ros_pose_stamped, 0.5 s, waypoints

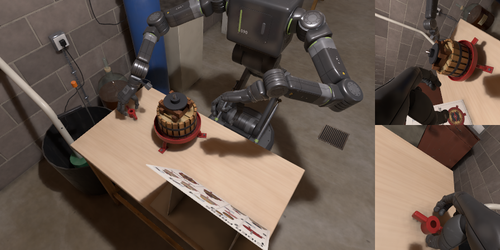R 614 -346 42, 0 0 -100, 97 -26 0, 49, tips 15 15 125, 23 79 125, 6 79 125, -10 40 66, -22 39 60. L 540 143 253, 49 -7 -87, -6 99 -12, 51, tips 15 -14 124, 24 -80 125, 6 -80 125, -10 -40 66, -22 -39 60. Base. Camera 1081 420 949, -48 -41 -78, -61 79 -3
right_pose: {position: {x: 0.6137, y: -0.3458, z: 0.0425}, orientation: {x: -0.793, y: -0.609, z: -0.001, w: 0.002}}
right_gripper: {position: 0.0494}
right_thumb: {thumb_x: 0.0150, thumb_y: 0.0145, thumb_z: 0.1246}
right_index: {index_x: 0.0235, index_y: 0.0792, index_z: 0.1253}
right_middle: {middle_x: 0.0063, middle_y: 0.0787, middle_z: 0.1251}
right_ring: {ring_x: -0.0098, ring_y: 0.0400, ring_z: 0.0661}
right_little: {little_x: -0.0215, little_y: 0.0388, little_z: 0.0599}
left_pose: {position: {x: 0.5402, y: 0.1428, z: 0.2526}, orientation: {x: -0.044, y: 0.965, z: -0.050, w: 0.254}}
left_gripper: {position: 0.0510}
left_thumb: {thumb_x: 0.0147, thumb_y: -0.0139, thumb_z: 0.1241}
left_index: {index_x: 0.0237, index_y: -0.0800, index_z: 0.1254}
left_middle: {middle_x: 0.0064, middle_y: -0.0798, middle_z: 0.1251}
left_ring: {ring_x: -0.0098, ring_y: -0.0399, ring_z: 0.0660}
left_little: {little_x: -0.0215, little_y: -0.0387, little_z: 0.0596}
base: {forward: 0.0000, left: 0.0000, turn_left: 0.000}

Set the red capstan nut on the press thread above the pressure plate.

right_pose: {position: {x: 0.6129, y: -0.3451, z: 0.0246}, orientation: {x: -0.793, y: -0.609, z: -0.001, w: 0.000}}
right_gripper: {position: 0.0319}
right_thumb: {thumb_x: 0.0151, thumb_y: 0.0232, thumb_z: 0.1246}
right_index: {index_x: 0.0235, index_y: 0.0695, index_z: 0.1253}
right_middle: {middle_x: 0.0063, middle_y: 0.0689, middle_z: 0.1251}
right_ring: {ring_x: -0.0099, ring_y: 0.0402, ring_z: 0.0657}
right_little: {little_x: -0.0213, little_y: 0.0388, little_z: 0.0599}
left_pose: {position: {x: 0.5399, y: 0.1427, z: 0.2529}, orientation: {x: -0.044, y: 0.965, z: -0.050, w: 0.254}}
left_thumb: {thumb_x: 0.0146, thumb_y: -0.0134, thumb_z: 0.1238}
left_index: {index_x: 0.0238, index_y: -0.0798, index_z: 0.1256}
left_ring: {ring_x: -0.0099, ring_y: -0.0399, ring_z: 0.0658}
left_little: {little_x: -0.0213, little_y: -0.0387, little_z: 0.0596}
base: {forward: 0.0001, left: -0.0003, turn_left: 0.000}
